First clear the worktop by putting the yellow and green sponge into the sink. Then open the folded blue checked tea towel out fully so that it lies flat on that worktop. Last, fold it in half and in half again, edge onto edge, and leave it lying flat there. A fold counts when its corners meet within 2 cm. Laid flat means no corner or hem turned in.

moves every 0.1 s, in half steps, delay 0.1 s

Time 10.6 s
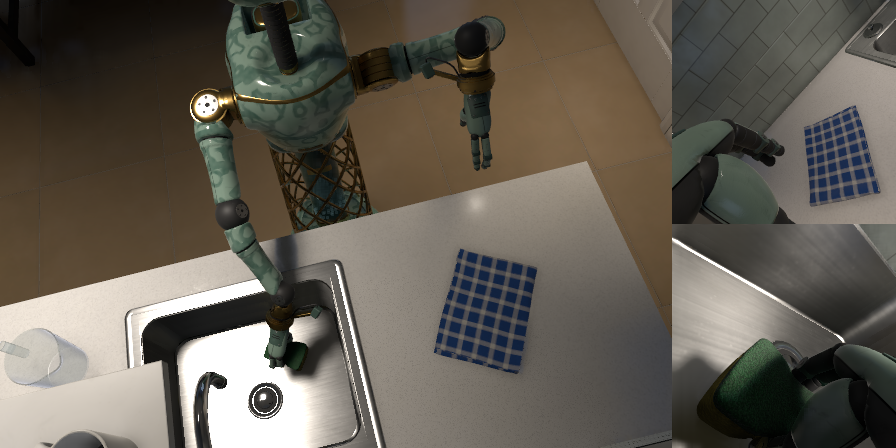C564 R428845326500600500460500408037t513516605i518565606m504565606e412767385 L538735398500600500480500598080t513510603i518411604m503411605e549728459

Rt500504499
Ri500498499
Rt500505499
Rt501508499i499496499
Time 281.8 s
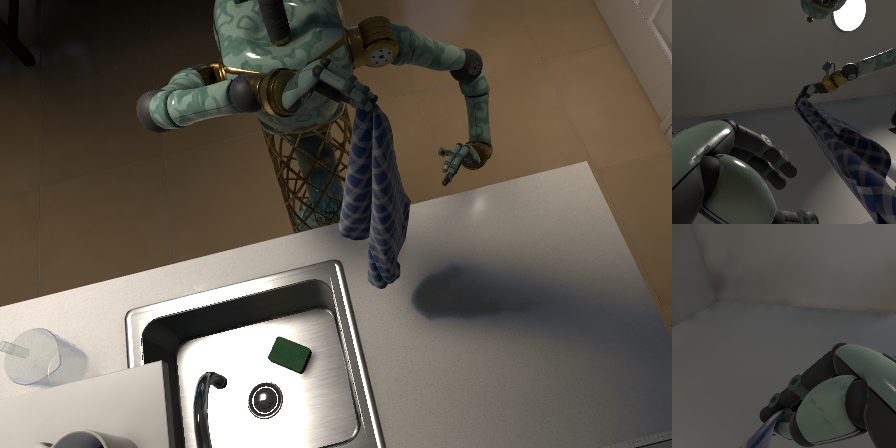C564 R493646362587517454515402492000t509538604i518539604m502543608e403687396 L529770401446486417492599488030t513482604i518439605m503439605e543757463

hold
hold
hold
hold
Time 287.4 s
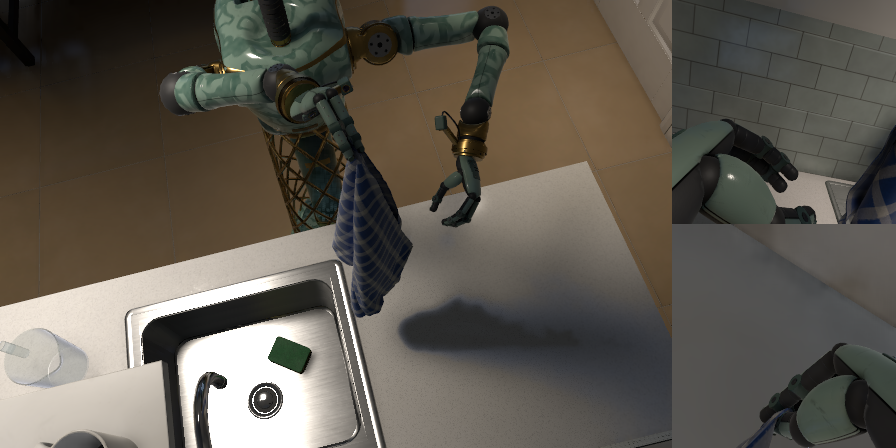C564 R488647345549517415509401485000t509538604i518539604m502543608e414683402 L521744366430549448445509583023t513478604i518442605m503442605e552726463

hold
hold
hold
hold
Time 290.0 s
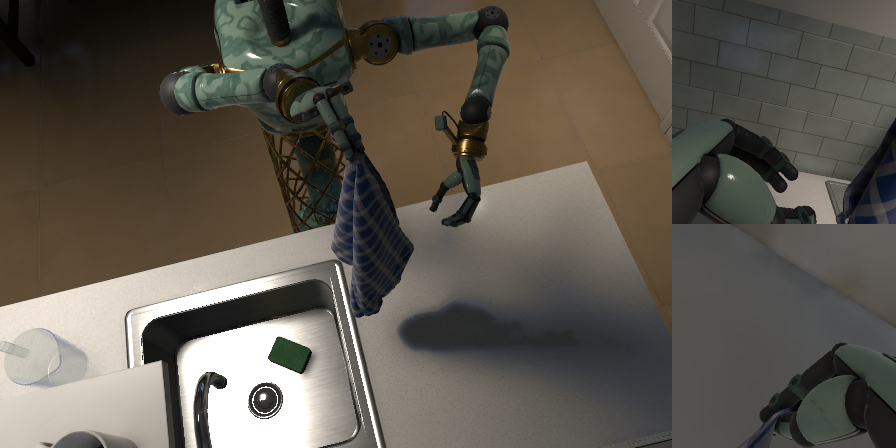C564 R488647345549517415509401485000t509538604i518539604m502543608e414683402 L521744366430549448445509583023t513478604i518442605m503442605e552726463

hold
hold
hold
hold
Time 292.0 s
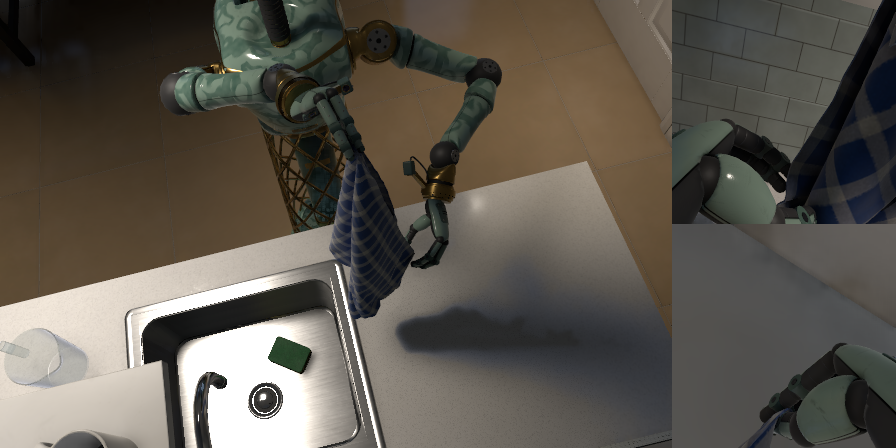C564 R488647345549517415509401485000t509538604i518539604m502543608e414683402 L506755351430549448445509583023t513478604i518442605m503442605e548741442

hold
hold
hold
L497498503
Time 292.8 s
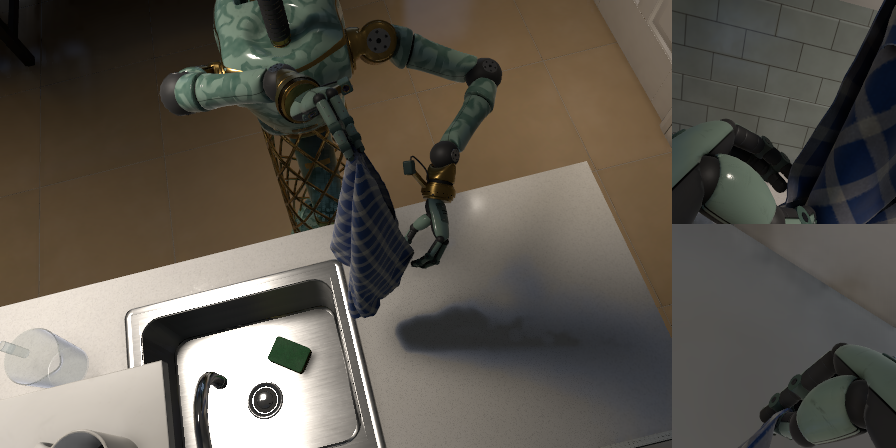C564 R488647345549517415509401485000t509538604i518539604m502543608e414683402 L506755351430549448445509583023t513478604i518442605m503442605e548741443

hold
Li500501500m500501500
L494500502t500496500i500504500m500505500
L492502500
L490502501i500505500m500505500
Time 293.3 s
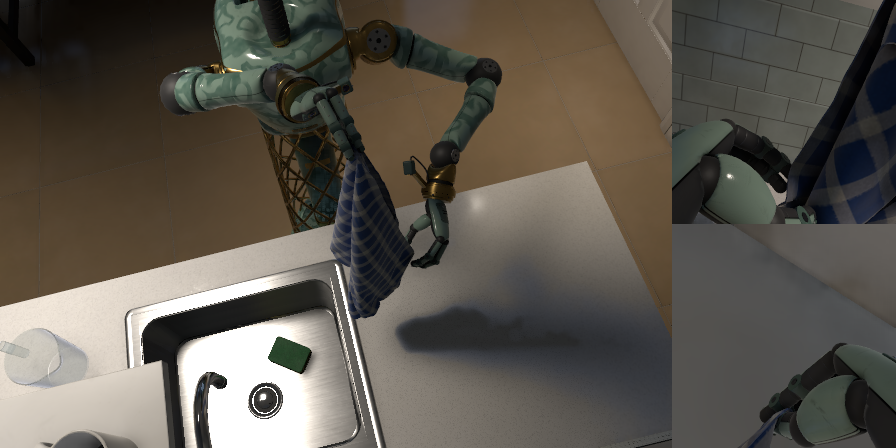C564 R488647345549517415509401485000t509538604i518539604m502543608e414683402 L506755351430549448445509583021t513478604i518443605m503444605e548741442

L490500501t500497500i500505500m500505500
L490500501i500505500m500505500
L490500503t499497501i500505500m500505500
L492500502i500505500m500505500
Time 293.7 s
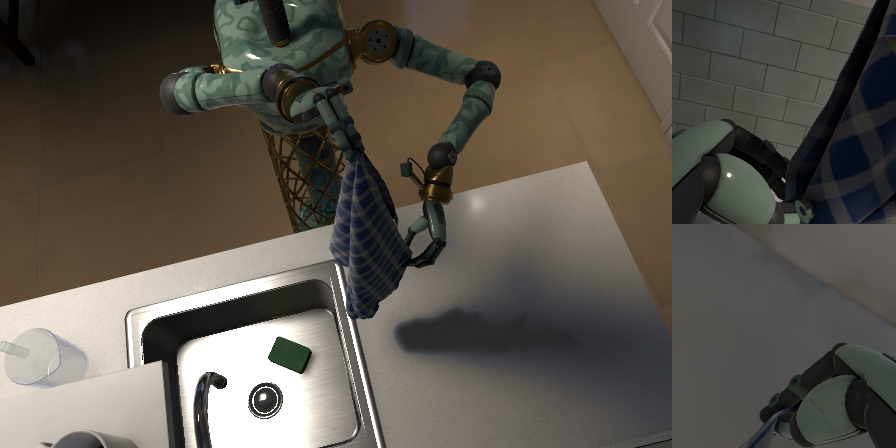C564 R488647345549517415509401485000t509538604i518539604m502543608e414683402 L505755350430549448445509583011t513474604i518449605m503450605e548741441

Lt500496500i500505500m500505500
L497500503t500494500i500505500m500505500
Lt500494500i500506500m500505500
Lt500495500i500506499m500505500
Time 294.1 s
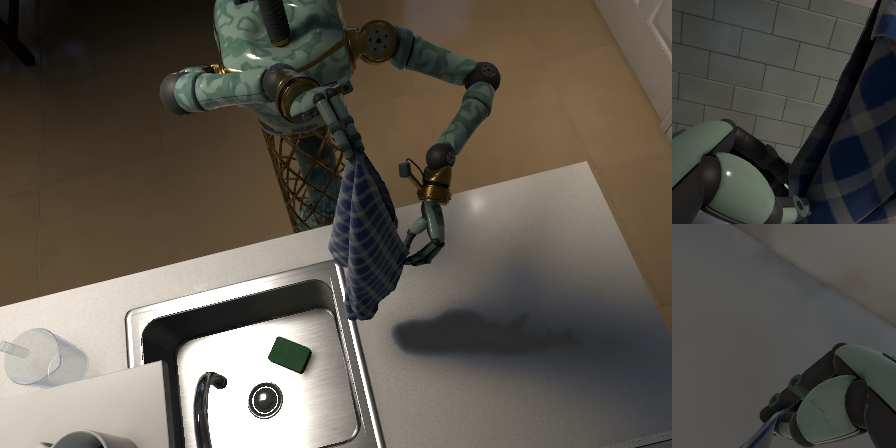C564 R488647345549517415509401485000t509538604i518539604m502543608e414683402 L504755350430549448445509583001t513470605i518455606m503456606e547742441

Lt500494500i500506498m500505500
Lt500492499
Lt501490497i499506498m500504498
Lt502479491i497514494m501507495
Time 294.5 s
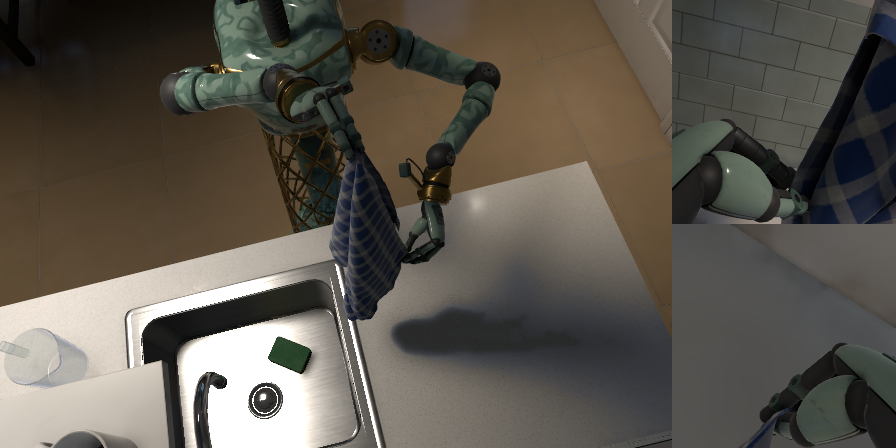C564 R488647345549517415509401485000t509538604i518539604m502543608e414683402 L504755350430549448445509583000t512468606i519458605m503460607e547742441

Lt504469484i496520489m501511493
Lt504466482i496522488m501512493
hold
hold
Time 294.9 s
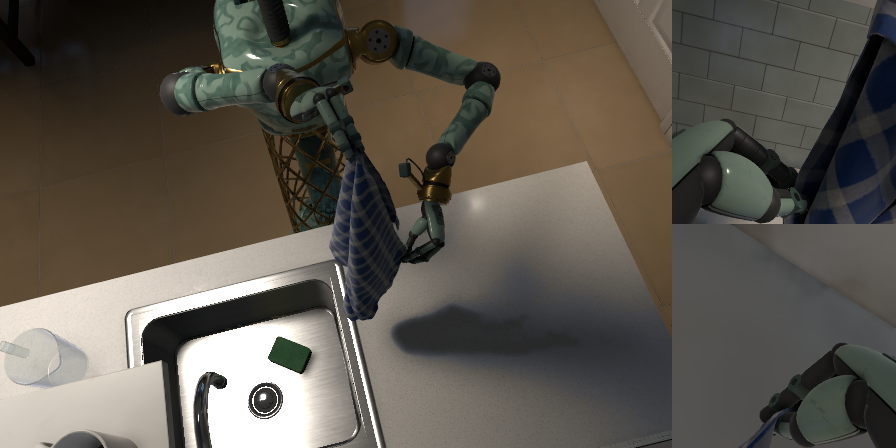C564 R488647345549517415509401485000t509538604i518539604m502543608e414683402 L504755350430549448445509583000t513467605i519459605m504461606e547742441

hold
hold
hold
hold
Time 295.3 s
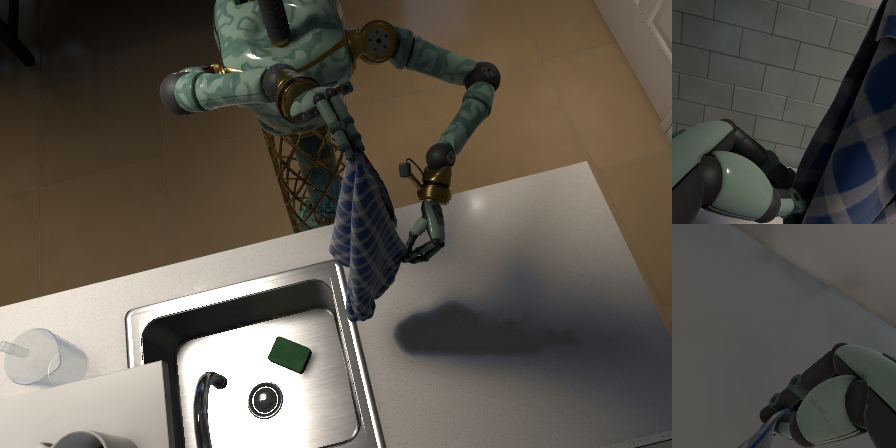C564 R488647345549517415509401485000t509538604i518539604m502543608e414683402 L504755350430549448445509583000t512467605i518459605m504461606e547742441

hold
hold
hold
hold
hold
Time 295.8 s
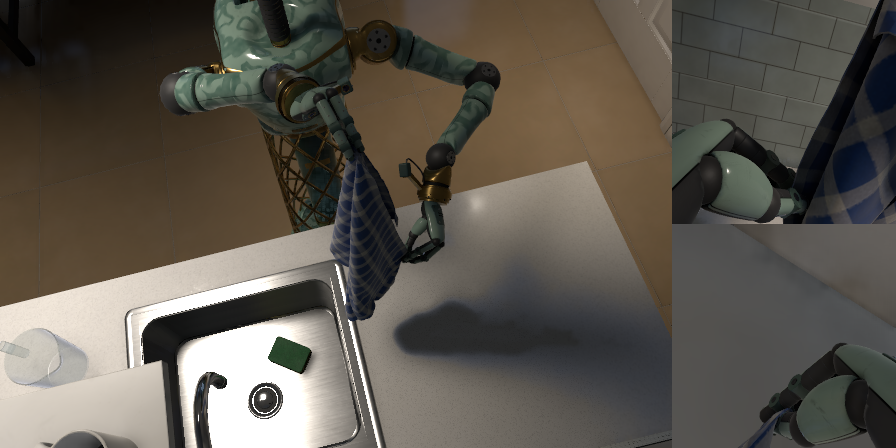C564 R488647345549517415509401485000t509538604i518539604m502543608e414683402 L504755350430549448445509583000t512467605i518459605m504461606e547742441

hold
hold
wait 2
R485502504502496501500 L510496508500498494500
R476502502503492503500 L528490513501496487500
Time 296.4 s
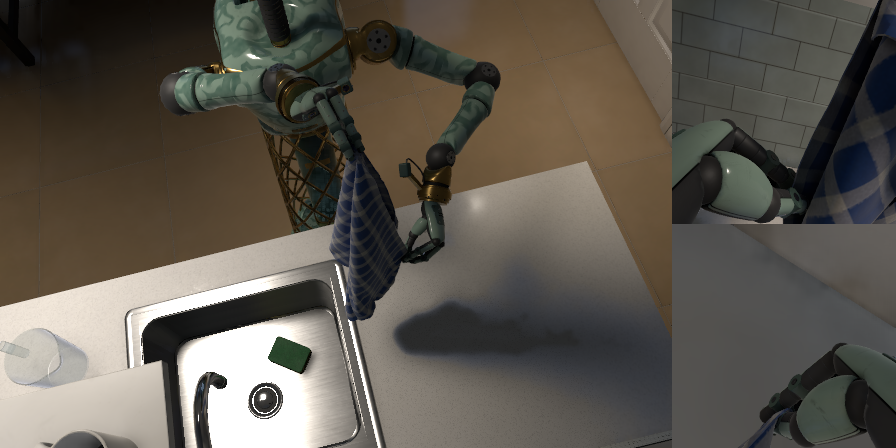C564 R488647345549517415509401485000t509538604i518539604m502543608e414683402 L504755350430549448445509583000t512467605i518459605m504461606e547742441

R468502502503490503500 L538484517501496481500
R461506502503488505500 L544480519501496479500
R459510501504486507500 L553476521502494475500
R457512501505484509500 L560472523503492472500
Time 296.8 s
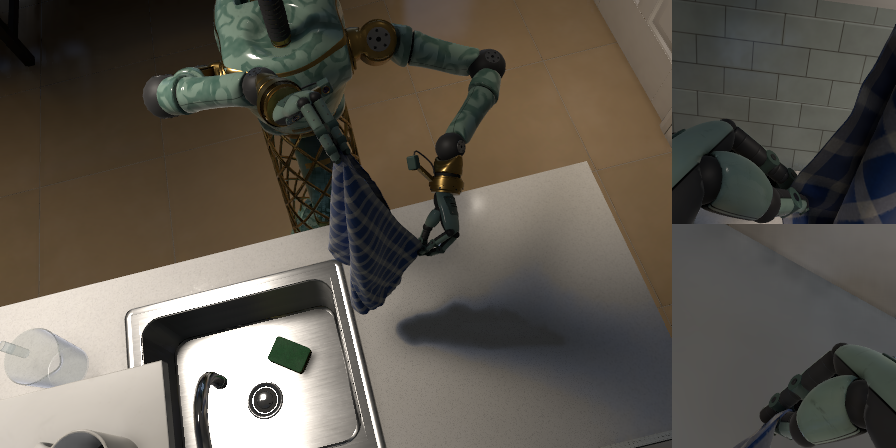C564 R482648345555521419513402484000t509538604i518539604m502543608e405683401 L513752353438558447444515582000t512467605i518459605m504461606e550736446

R456516499505484509500 L564466524502492470500
R454522500506482509500 L569460525501494467500
R456530499507480511500 L569452525501492465500
R457534501507480511500 L569446525501492465500
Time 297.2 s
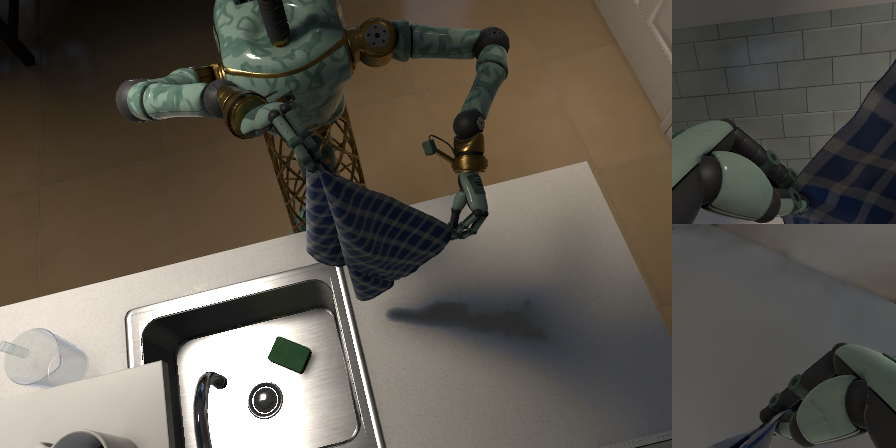C564 R474651345563528428522404482000t509538604i518538604m502543608e393684401 L529745358456571445445527579000t512467605i518459605m504461606e552729453

R457538503507478511500 L569442525503492464500
R461542502507478511500 L565436526502490462500
R465548501507478511500 L561432525502490462500
R470552504507478511500 L558430524502490462500
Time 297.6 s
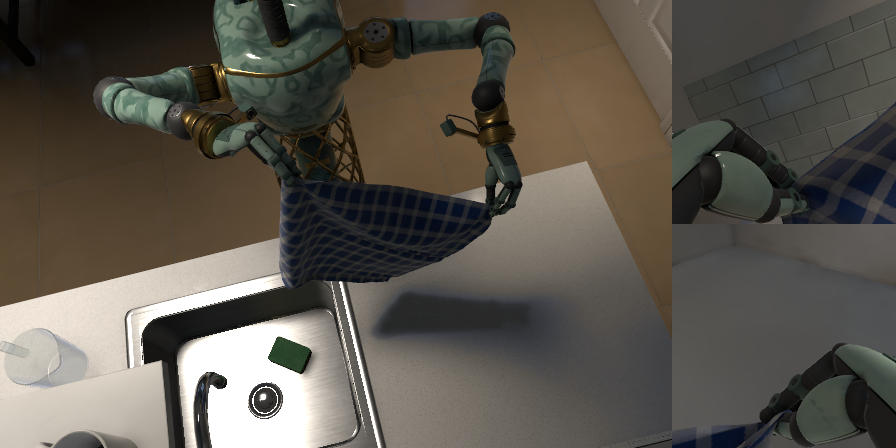C564 R465660345572537441533407482000t509538604i518538604m502543608e383685404 L545733363481581444449541576000t512467605i518459605m504461606e552725457

R476554504507478511500 L553428521502492462500
R481556505507480513500 L546428519500492463500
R485556506507480511500 L540428518501492465500
R489554507505480511500 L534428518501492467500
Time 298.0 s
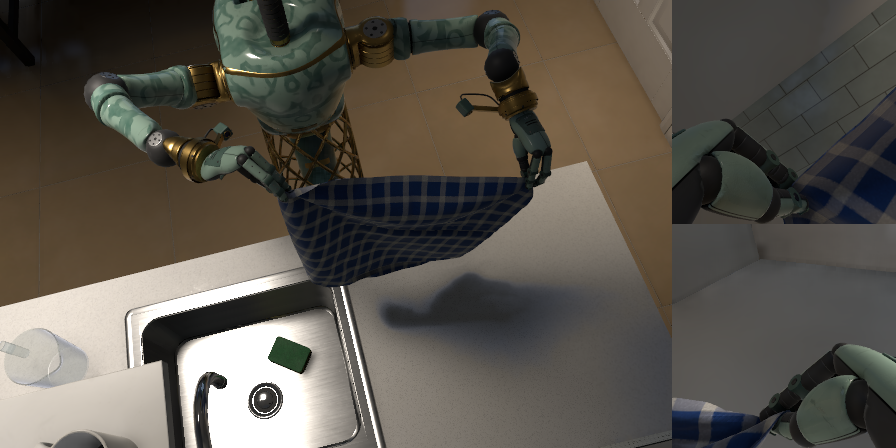C564 R461672346577545455543411484000t509538604i518538604m502543608e379685406 L559717367508583445458553574000t512467605i518459605m504461606e552723456

R494552508505482511500 L527432516502492468500
R496550509505484509500e509506485 L523436515501492471500
R500544508504484507500 L518442514501494473500
R502540508504486507500 L513450511500494477500e495480481
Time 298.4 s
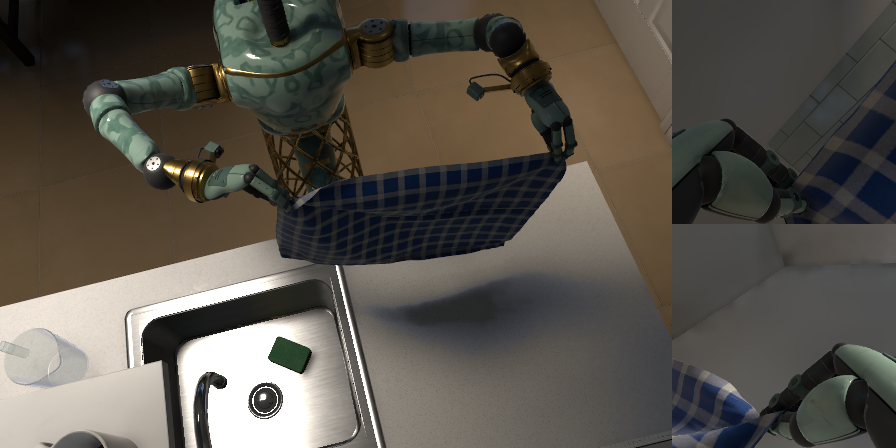C564 R460684347579552468551415487000t509538604i518538604m502543608e378688404 L567702371531580448467560572000t512467605i518459605m504461606e551719451

R502534508503488505500 L508458508499496482500e495478489
R502526508503492503500 L504466507500496484500e495480489
R500514506503496503500 L500480506e497488495
R497504505501498502500 Le498496494
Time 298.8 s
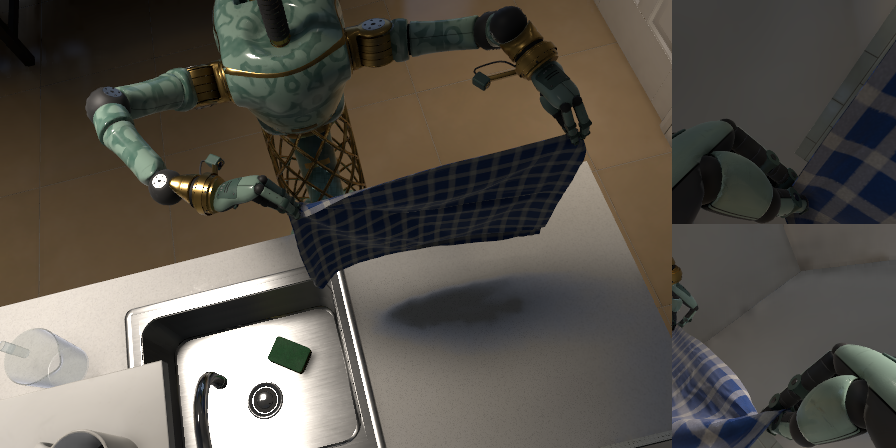C564 R461692348579556476556417490000t509538604i518538604m502543608e379689402 L570692372544574450474564572000t512467605i518459605m504461606e550715449

hold
hold
hold
hold
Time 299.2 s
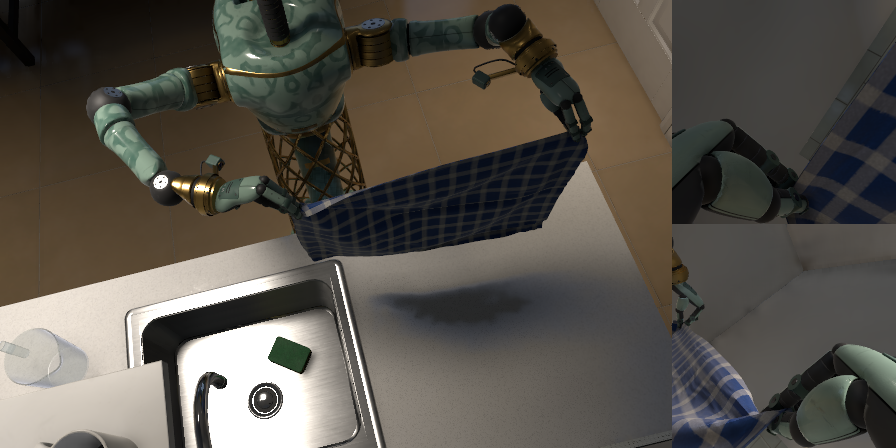C564 R461692348579557477556418490000t509538604i518538604m502543608e379689402 L570691372545574450474565572000t512467605i518459605m504461606e550714449

hold
L497498503
hold
hold
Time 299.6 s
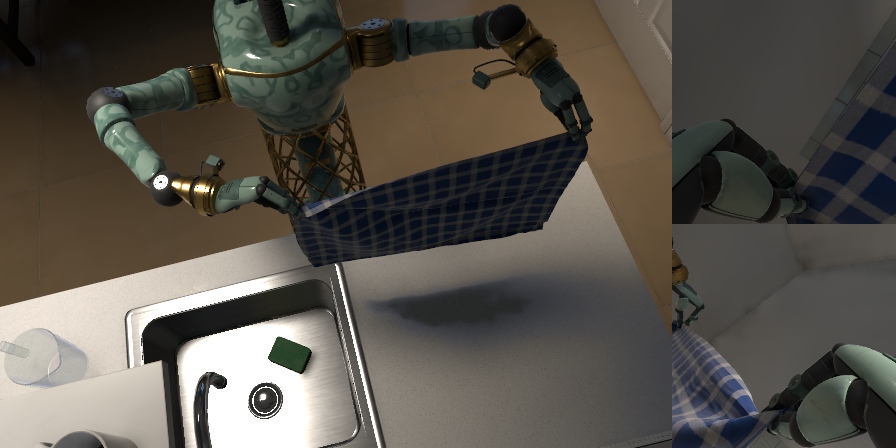C564 R461692348579557477556418490000t509538604i518538604m502543608e379689402 L570691372545574450474565572000t512467605i518459605m504461606e550714449

hold
hold
hold
hold
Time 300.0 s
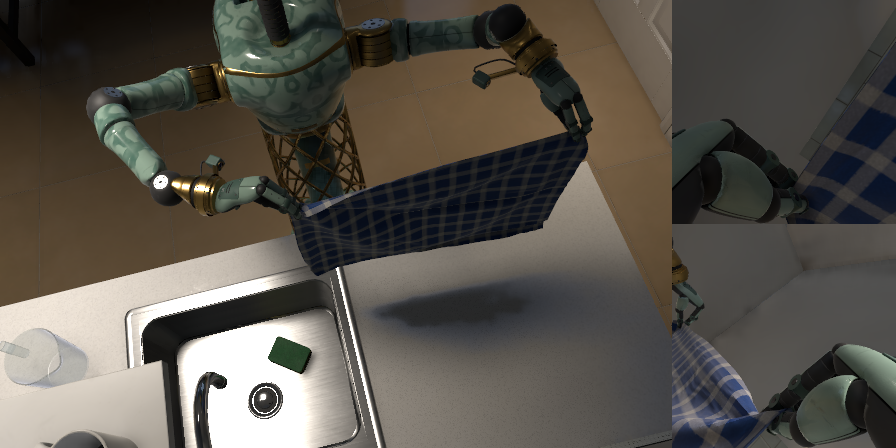C564 R461692348579557477556418490000t509538604i518538604m502543608e379689402 L570691372545574450474565572000t512467605i518459605m504461606e550714449

hold
hold
hold
hold
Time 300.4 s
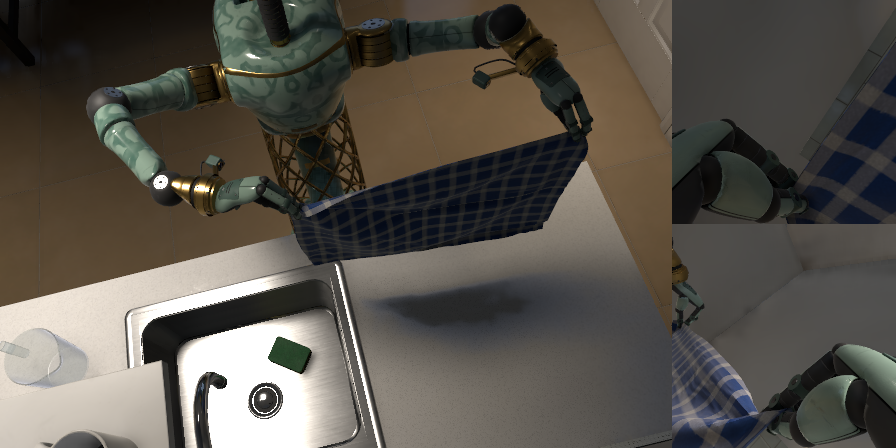C564 R461692348579557477556418490000t509538604i518538604m502543608e379689402 L570691372545574450474565572000t512467605i518459605m504461606e550714449

hold
hold
L497500503
R497506503e507508494 L497506503e498504494
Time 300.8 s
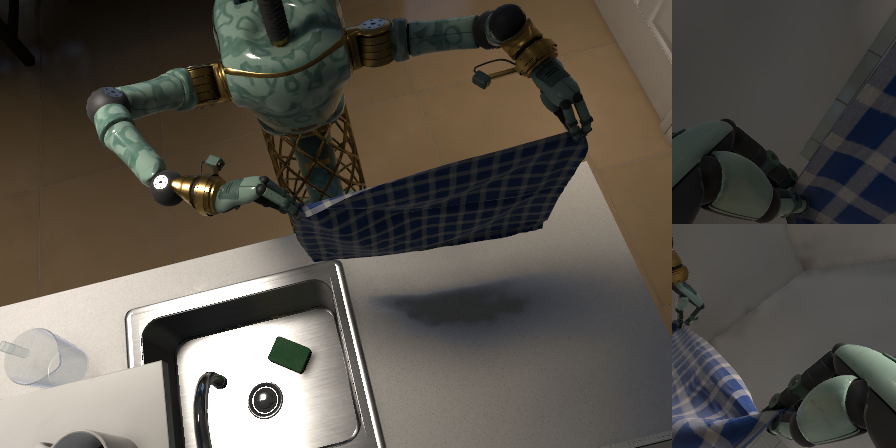C564 R461692348579557477556418490000t509538604i518538604m502543608e379689402 L570691372545574450474565572000t512467605i518459605m504461606e550714449

R497520503e507520494 L497518503e498516494
R495532503e507534494 L497530503e498530494
R495544503e505544495 L496542501e499540496
R497552503e504548493 L496552501e500546500
